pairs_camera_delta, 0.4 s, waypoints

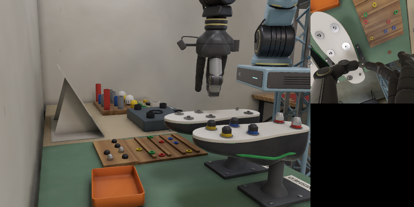R 160 -26 754, -1 97 23, 9 -23 97, 16, tips 0 -22 158, 30 106 171, 0 18 160, -30 105 171. Camera 316, 1 -98 -18

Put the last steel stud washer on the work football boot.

position x=+64 y=+6 z=-6 rotation rx=+0.0 ry=+0.5 rz=+0.1 grip=-15 thumb thumb_x=+0 thumb_y=+3 thumb_z=-1 index index_x=+0 index_y=+0 index_z=+0 middle middle_x=+0 middle_y=-4 middle_z=-2 ring ring_x=+0 ring_y=+0 ring_z=+0
